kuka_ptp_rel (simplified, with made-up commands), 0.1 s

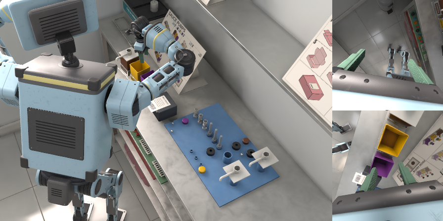R joints 119 39 -85 100 -90 98 -23, 519 -193 227, 4 -5 -100, 99 -9 5, 54. L joints 136 53 -68 119 122 -116 76, 358 244 408, 0 0 -100, 0 -100 0, 110. Torso joints 417. Base. Camera -948 -633 1578, 64 14 -76, 22 -97 1

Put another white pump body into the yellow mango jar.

R: PTP_REL {A1 -0.34, A2 4.21, A3 0.48, A4 4.23, A5 0.30, A6 -0.09, A7 3.09}
